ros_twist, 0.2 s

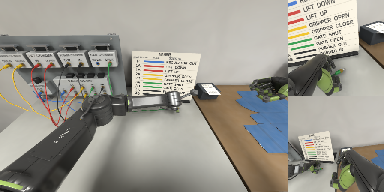R 413 -439 1087, 15 77 -62, 98 -18 1, 15, tips 17 25 106, 17 68 107, 6 43 74, -10 40 66, -21 39 59. L 541 -209 873, 4 -38 -93, -99 -11 0, 15, tips 17 -26 106, 17 -68 108, 6 -43 74, -10 -40 66, -21 -39 59. Base. Camera 107 -6 1342, 76 -1 -65, -2 -100 0

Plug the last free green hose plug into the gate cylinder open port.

right_twist: {linear: {x: 0.000, y: 0.000, z: 0.000}, angular: {x: 0.00, y: 0.00, z: 0.00}}
right_gripper: {position: 0.015}
right_thumb: {thumb_x: 0.000, thumb_y: 0.000, thumb_z: 0.000}
right_index: {index_x: 0.000, index_y: 0.000, index_z: 0.000}
right_middle: {middle_x: 0.000, middle_y: 0.000, middle_z: 0.000}
right_ring: {ring_x: 0.000, ring_y: 0.000, ring_z: 0.000}
right_little: {little_x: 0.000, little_y: 0.000, little_z: 0.000}
left_twist: {linear: {x: 0.019, y: 0.000, z: -0.015}, angular: {x: 0.02, y: 0.01, z: 0.08}}
left_gripper: {position: 0.015}
left_thumb: {thumb_x: 0.000, thumb_y: 0.000, thumb_z: 0.000}
left_index: {index_x: 0.000, index_y: 0.000, index_z: 0.000}
left_middle: {middle_x: 0.000, middle_y: 0.000, middle_z: 0.000}
left_ring: {ring_x: 0.000, ring_y: 0.000, ring_z: 0.000}
left_little: {little_x: 0.000, little_y: 0.000, little_z: 0.000}
cmd_vel: {linear: {x: 0.000, y: 0.000}, angular: {z: 0.00}}
